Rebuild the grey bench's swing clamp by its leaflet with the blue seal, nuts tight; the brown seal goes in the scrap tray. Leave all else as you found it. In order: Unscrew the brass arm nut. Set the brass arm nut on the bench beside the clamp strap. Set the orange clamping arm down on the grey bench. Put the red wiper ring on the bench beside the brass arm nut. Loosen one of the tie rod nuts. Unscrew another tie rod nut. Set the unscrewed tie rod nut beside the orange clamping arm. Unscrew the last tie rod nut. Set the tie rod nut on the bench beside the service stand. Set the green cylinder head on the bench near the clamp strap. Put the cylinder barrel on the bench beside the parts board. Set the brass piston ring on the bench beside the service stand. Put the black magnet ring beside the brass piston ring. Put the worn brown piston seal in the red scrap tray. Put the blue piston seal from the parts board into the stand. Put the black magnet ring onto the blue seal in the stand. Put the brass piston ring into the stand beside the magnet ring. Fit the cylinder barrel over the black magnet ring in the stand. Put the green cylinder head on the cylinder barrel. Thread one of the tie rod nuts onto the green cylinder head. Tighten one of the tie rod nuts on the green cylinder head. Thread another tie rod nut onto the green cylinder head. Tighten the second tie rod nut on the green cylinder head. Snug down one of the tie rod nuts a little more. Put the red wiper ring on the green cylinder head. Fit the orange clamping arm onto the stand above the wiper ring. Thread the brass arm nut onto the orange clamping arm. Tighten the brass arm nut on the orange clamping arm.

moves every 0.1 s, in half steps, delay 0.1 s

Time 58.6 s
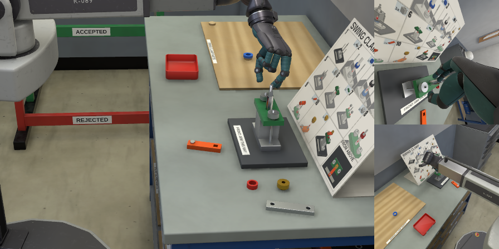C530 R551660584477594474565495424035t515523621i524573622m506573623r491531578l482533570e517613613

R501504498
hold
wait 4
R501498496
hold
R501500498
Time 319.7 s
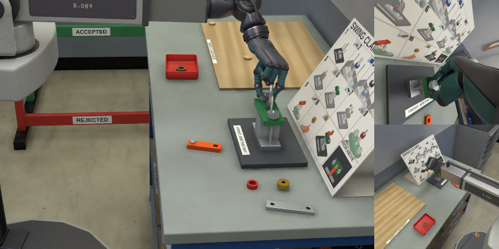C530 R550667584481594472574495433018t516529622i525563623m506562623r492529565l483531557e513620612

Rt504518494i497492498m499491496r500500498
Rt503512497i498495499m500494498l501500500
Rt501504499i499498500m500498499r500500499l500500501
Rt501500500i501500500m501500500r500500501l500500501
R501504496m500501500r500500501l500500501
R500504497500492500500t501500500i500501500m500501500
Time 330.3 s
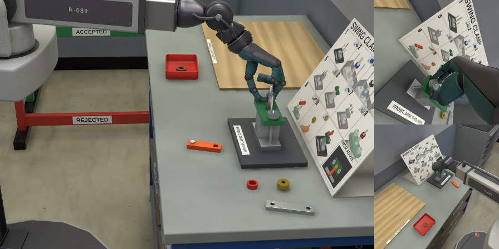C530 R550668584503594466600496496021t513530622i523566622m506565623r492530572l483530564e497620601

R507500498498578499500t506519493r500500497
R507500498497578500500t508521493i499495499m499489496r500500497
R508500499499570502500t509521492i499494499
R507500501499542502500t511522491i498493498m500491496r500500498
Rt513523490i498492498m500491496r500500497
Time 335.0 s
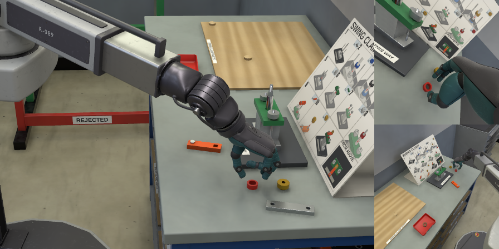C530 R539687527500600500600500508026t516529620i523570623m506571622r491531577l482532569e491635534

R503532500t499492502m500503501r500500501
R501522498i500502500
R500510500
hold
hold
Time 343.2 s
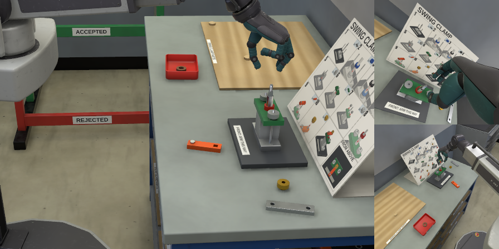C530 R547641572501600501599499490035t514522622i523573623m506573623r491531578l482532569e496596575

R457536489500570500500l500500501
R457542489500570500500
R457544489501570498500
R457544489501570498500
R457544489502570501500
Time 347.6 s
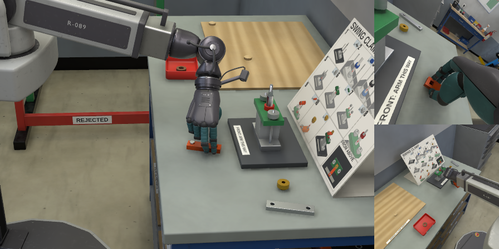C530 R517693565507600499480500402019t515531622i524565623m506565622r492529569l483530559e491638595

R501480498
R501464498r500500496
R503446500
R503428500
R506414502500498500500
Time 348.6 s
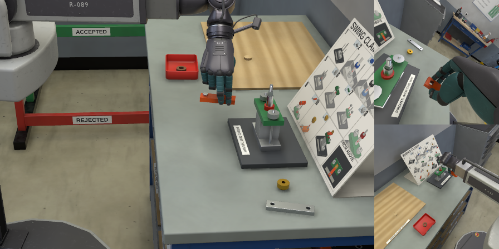C530 R526660571507600499489500401019t515531622i523565623m506565622r492528565l483531557e496613599

R579440512500480500500
R575446499500482500500
R566456491500484500500
R550478490501488498500
R535502493500492497500
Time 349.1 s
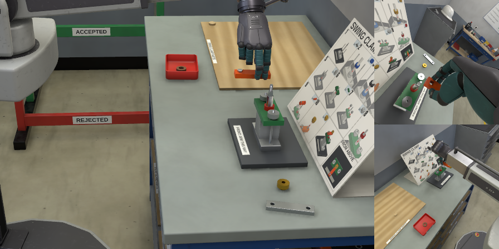C530 R546646572506600501506501400019t515531622i523565623m506565622r492528565l483531557e513599599

R520518496
R507524498500498500500
R501516498
hold
hold
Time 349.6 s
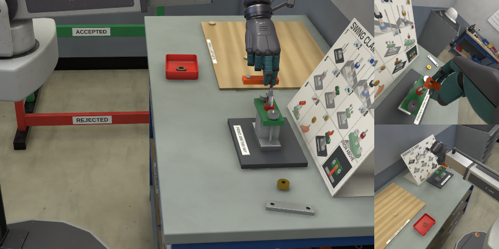C530 R549650572507600501508500400019t515531622i523565623m506565622r492528565l483531557e515602599

R501510498500498500500
R501520498498496499500
R501524498
R500520500500498500500
R501510498
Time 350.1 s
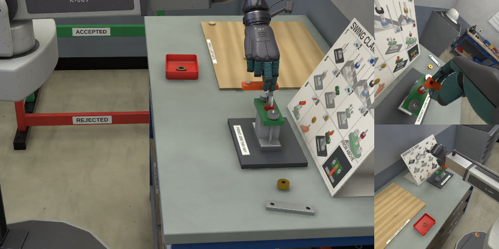C530 R549654572507600500510500401019t515531622i523565623m506565622r492528565l483531557e514606599

hold
R500500497
hold
hold
R500504500
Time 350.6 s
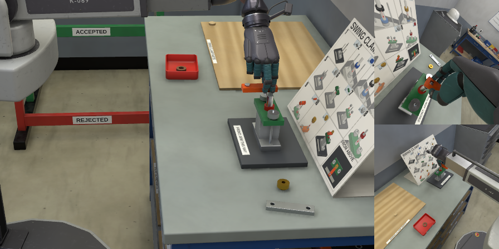C530 R549655572507600500511500401019t515531622i523565623m506565622r492528565l483531557e514607599

R500508500
R501510498
R501510498
R501508498
hold
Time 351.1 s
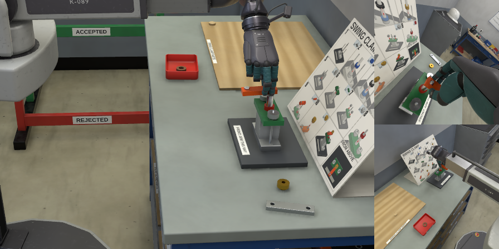C530 R548657572507600500511500401019t515531622i523565623m506565622r492528565l483531557e513608599

R500500497
hold
Rt502516494i499490497m500494498r500501497
hold
R501502498
R501504498
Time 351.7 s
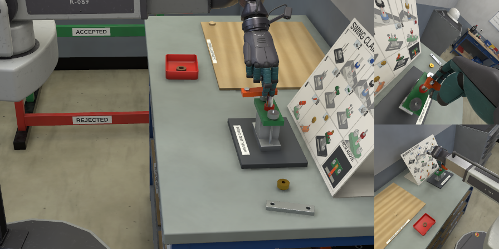C530 R549657572507600500511500401019t515530622i523564623m506565622r492529564l483531557e514609599

R500506500500500503500
R500508500
R501508498
R500504497
hold
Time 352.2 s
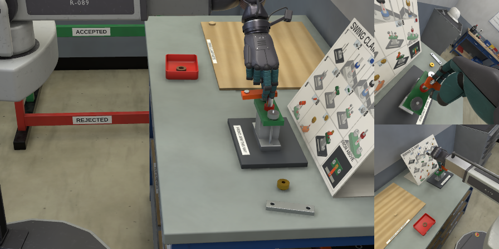C530 R548659572506600500511500401019t515531621i524565623m506565622r492529564l483531557e514610599

hold
Rt501512496i499493498m500495498r500500499
Rt500504499i500497500m500498500l501500500
Rt500499500i500501500m500501500r499500500l500500499
R501500498r499500500l499500500
R501492498t500499500i500501500m500501500r500500499l500500501
R501480498i500501500m500501500r501500500l500500501
R501470498t500498500i500503500m500503500
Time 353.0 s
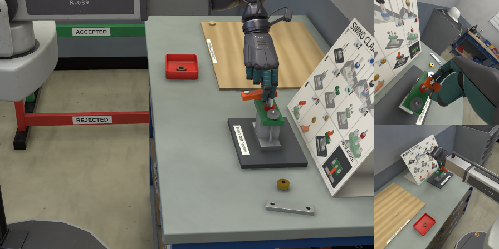C530 R548657572506600500510500401023t515528622i524567623m506566622r492529564l482531556e514608599

R501464498t500494500i500505500m500506500r500500503l500500502
R500450497i500505500r499501506l501499506
R501438493500496500500l500500510
R504446480500482500500t500498500i500502500m500502500l500500506
R506468466500470500500r500501503l500502508
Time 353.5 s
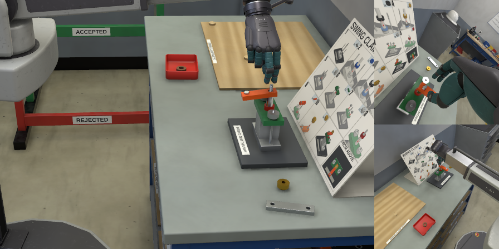C530 R548645571506600500512500401034t515523622i524572623m506572623r492530570l483530562e514599599

R509500450499454502500r500501503
R512530437500440503500r500501503l500501506
R512546428499432502500r499501503l500501502
R511552425497430500500l500501502
R511552425499428502500r500500502
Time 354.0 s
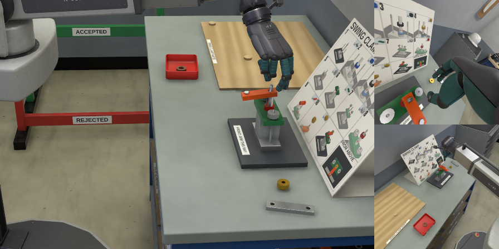C530 R551647557503600502556500417036t515522622i524573623m506573623r492531576l482532569e506600581

R513552424499428502500
R513554424498428499500l501500501
R513556427498430499500
R512564431498434499500
R511574435498440499500
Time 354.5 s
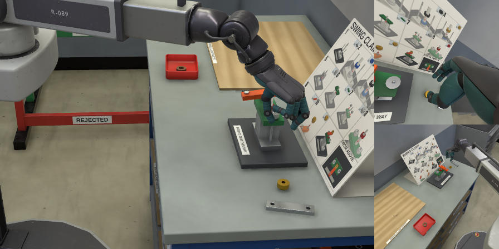C530 R554662537500600502596501472036t515522622i524573623m506573623r492531578l482532570e504612550

R509582452498456499500
R505582473498474499500
R502562489500488500500
R501540496500496500500
R500520500
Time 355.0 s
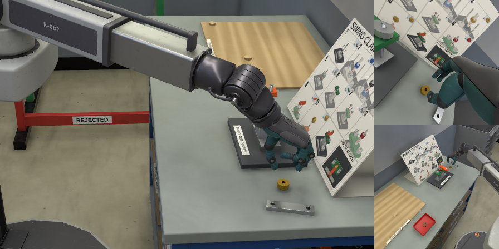C530 R556683526500600500600500508036t515522622i524573623m506573623r492531578l482532570e507631532

hold
hold
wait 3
R502498501
hold
hold
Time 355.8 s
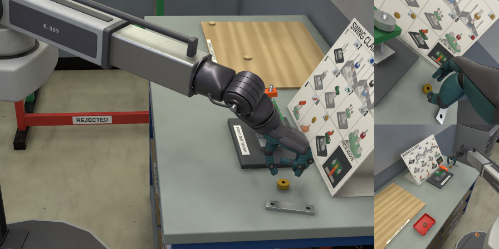C530 R556684526500600500600500508036t515522622i524573623m506573623r492531578l482532570e507631532

hold
Rt500499500i500502500m500499500
Rt500492502i499510500m499491497
Rt500481502i496520499m499479488
Rt500473501i496526497m499473477
Rt500475499i494521496m501473470
Rt500484498i495512496m501483476
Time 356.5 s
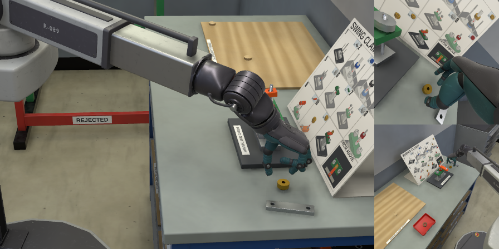C530 R556684526500600500600500508052t515506624i521591622m505554612r492531578l482532570e507631532

hold
Rm500497494
Rm500499498
R501504498t500503500i499497501
R501510498t500507500i499494502
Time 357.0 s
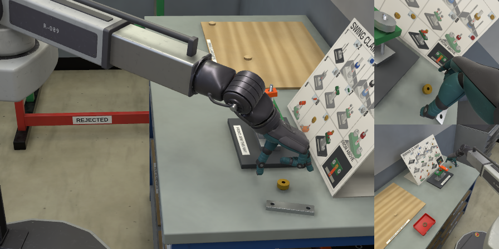C530 R556684526500600500600500508065t515490622i516603619m506536587r492531578l482532570e507631532

R500514500t500510500i499491503
R500514500t500511500i500490503
R500512500t500511500i500489502
R500510500t500511500i500489502
R500508500t500510500i500489501
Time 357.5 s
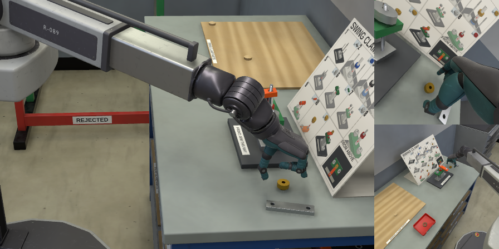C530 R556687526500600500600500508043t515504622i515589622m506536587r492531578l482532570e507634532

R502506501t500508500i500491501
R503510500t500506500i500494500
R501516498t500505500i500496500
R500520500t500505500i500498500
R500518500t500505500i500497500
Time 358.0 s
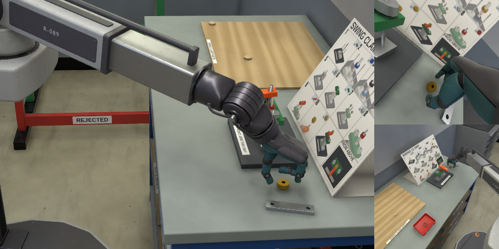C530 R556691526500600500600500508026t515516622i515578623m506536587r492531578l482532570e507636532

R500514500t501507499i501486499m500499498r500499498l501500499
Rt500497500i500501500m500500499r499500500l500500501
Rt500498500i500501500l500500501
Rt500504499i500499500l500500501
Rt500502500i500501500m500500501
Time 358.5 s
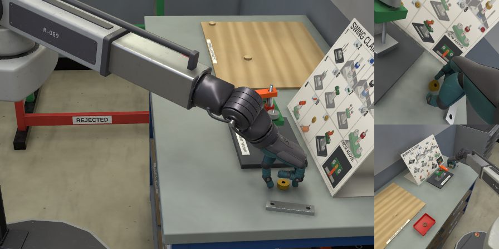C530 R556693526500600500600500508023t515518622i516575623m506536586r491531578l481532571e507639532

Rt500502500i500496500
Rt499503501i499495500
Rt500507500i500490499
Rt500510500i500494499
Ri500496500
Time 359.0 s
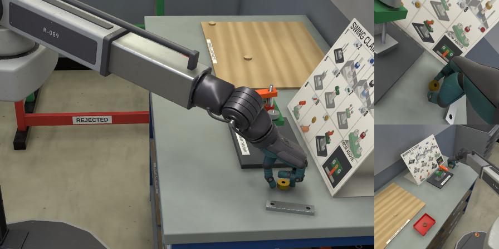C530 R556693526500600500600500508010t515526622i515565623m506536587r491531578l481532571e507639532

Rt500501499i500501500
Rt500505498i501493499m500499498r501499497l501500498
R503500500t501510496i502487497m500498496r501499496l502499496
Rt501513496i502485497m500498496
Rt501514496i502486497m500498496r500499496l502500496
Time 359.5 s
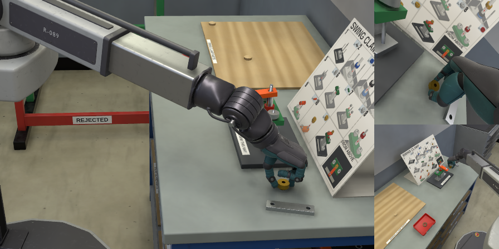C530 R556693526500600500600500508007t515527621i516564622m506535584r492531575l482531567e507639532

R500494500m500498496r500499496l502500496
R500484500t501515496i502486497m501498496r500499496
R500470500m501499496r500499496l501499496
R500454503m500499496r500499496l501499496
R500436513t502516495m500499496r500499496
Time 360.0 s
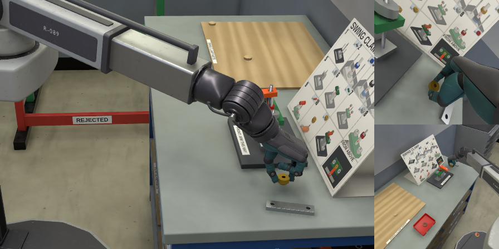C530 R556688526500600500600500508006t515527622i516563622m507532579r492529571l484531562e507636532

R499422528m500499496r500499496l500500497
R498418546m500499496r500499496
R496422563
R494428571m500500497r500500497l500501499
R493432576
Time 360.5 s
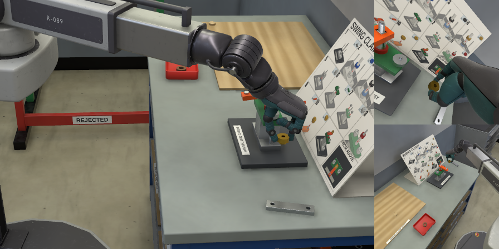C530 R555667538500600500600500508005t515527622i516563622m507531573r492528566l483530558e505618542

R495434577
R495432577i502488497m500501498r500501498
R496436573
R497442568
R496458557
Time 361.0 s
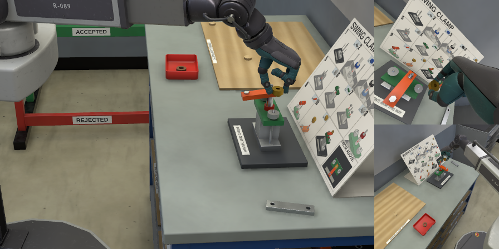C530 R553648559500600499600500508006t515528622i516564623m507532570r492529565l483531557e502602560

R497484540
R499506526
R499522510
R502520501
R503510500
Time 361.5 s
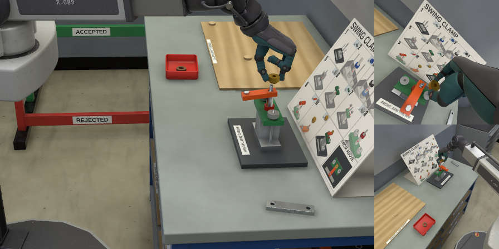C530 R552648568500600500600500508006t515528622i516564623m507533570r492529564l483531557e501601569

hold
hold
hold
R500502506
R500504516
R499506520
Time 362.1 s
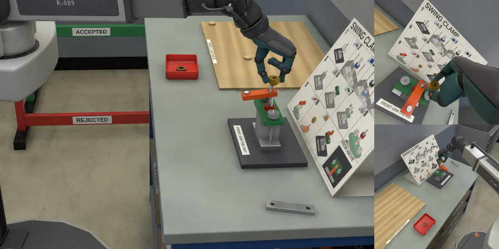C530 R552648569500600500600500508006t515528622i516564623m507533570r492529564l483531557e501601570

R499508520498500499500t503514496i502486497r499500498l501500500
R501510511
R502512504
R502512501
R501510498
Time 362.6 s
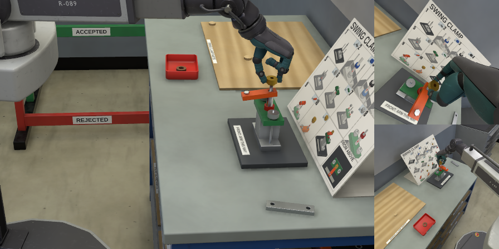C530 R552651573501600499600499508006t516527622i516563622m507533570r492529564l483531556e500604573

R501506498
hold
Rt500515495
hold
hold
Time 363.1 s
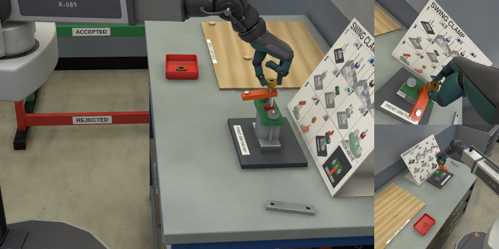C530 R552652573501600499600499508006t516527622i516563622m507533570r492529564l483531556e500604573

hold
hold
hold
R500504500
R500508500500500497500
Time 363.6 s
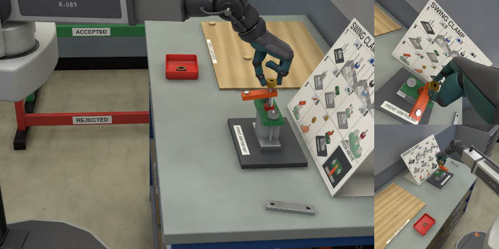C530 R552652573501600499600499508006t515527622i516563622m507533570r492529564l483531556e500604573

R501510498
R501508498498508499500
R500504500499548502500
R498504499502592501500
R500502497500610500500t503515496
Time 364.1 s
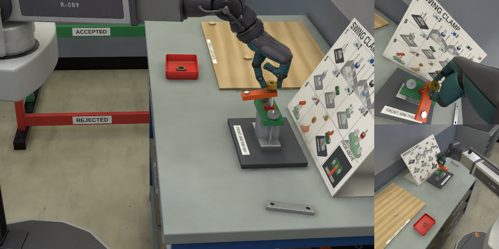C530 R552654573501600499598499483005t514528622i516564623m507533570r492529564l483531556e499606577

R500502500497614500500
R500502500497614500500
R500502497499616502500
R500502500499614502500
R500502500497606503500
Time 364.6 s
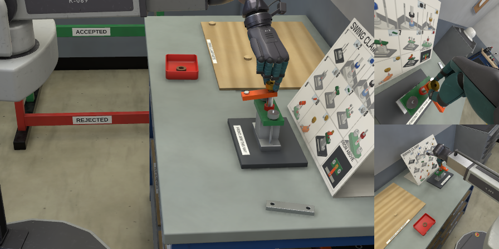C530 R551654572500600499530499405005t515528622i516564623m507533570r492529564l483531556e512606597

R500500500497566503500
R500498500499524502500
R500496500
R500494500
hold
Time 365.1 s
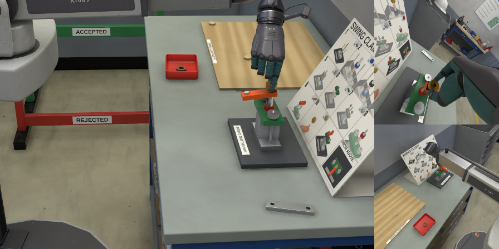C530 R551654572498600498491498400006t515528622i516564623m507533570r492529564l483531556e526606601

hold
Rt503511497i501490498r500500499
Rt501504499i500497499l500500501
Rt500499500i500501500r499500500l499500500
Rr499500500l501500500
R502498504500498500500t499499500r500500499l501500500
R502502507501494498500t500499500i500500501r501500500l501500500
